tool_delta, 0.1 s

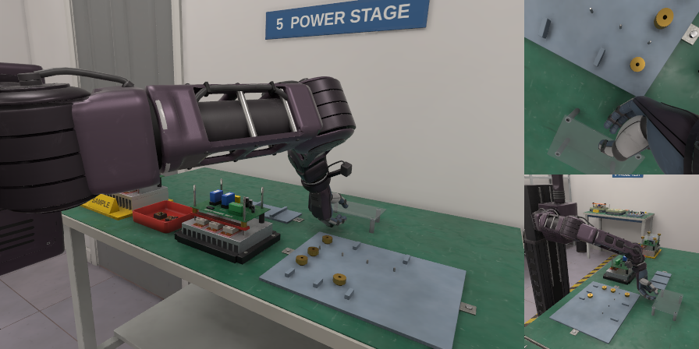R 202 281 778, 71 36 60, -28 93 -23, 17, tips 13 24 104, 20 54 105, 5 54 105, -8 34 55, -18 33 50. Base. Camera 324, 1 24 97, 100 -2 0

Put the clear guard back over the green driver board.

R495498516500500500499t500500500i500500500m500500500r500500500l501500499 B500500500
